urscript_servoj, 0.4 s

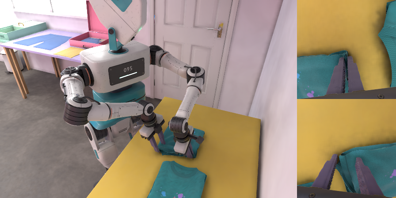R joints 97 20 -112 114 -101 55 -96, 377 18 30, 11 26 -96, -25 94 22, 43. L joints 87 6 -105 69 -97 95 89, 504 104 19, -1 39 -92, 42 -83 -36, 7. Torso joints 315. Base. Camera 967 -491 811, -67 50 -54, 61 80 -1
servoj([1.6845, 0.3457, -1.9614, 1.9935, -1.7713, 0.9574, -1.6705]) # right
rq_move(168) # right
servoj([1.5166, 0.1026, -1.8371, 1.2120, -1.6951, 1.6626, 1.5618]) # left
rq_move(242) # left
set_torso([0.315])
set_base([0.000, 0.000, 0.0000])

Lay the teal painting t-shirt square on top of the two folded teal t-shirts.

servoj([1.6976, 0.2801, -1.9477, 1.9349, -1.6789, 1.0478, -1.6005]) # right
rq_move(150) # right
servoj([1.5151, 0.1038, -1.8376, 1.2125, -1.6960, 1.6595, 1.5625]) # left
set_base([0.000, 0.000, -0.0005])
